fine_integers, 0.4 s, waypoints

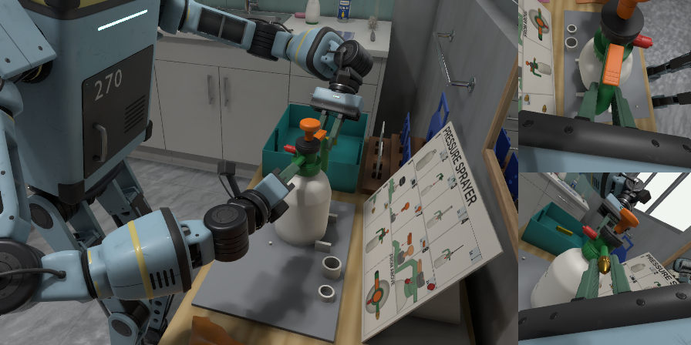R 484 -61 220, 27 96 0, 57 -16 81, 18. L 527 103 208, -17 -63 -76, -97 26 0, 21. Base. Camera 610 -708 651, -23 80 -55, 96 29 1
48438,-6115,21984,-8967,-18554,-20262,1771,52736,10253,20761,15375,-20002,5681,2086,0,0,0

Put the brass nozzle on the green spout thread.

48418,-6135,22066,-14052,-10850,-14199,750,52812,10297,20772,15444,-19986,5679,835,78,0,0
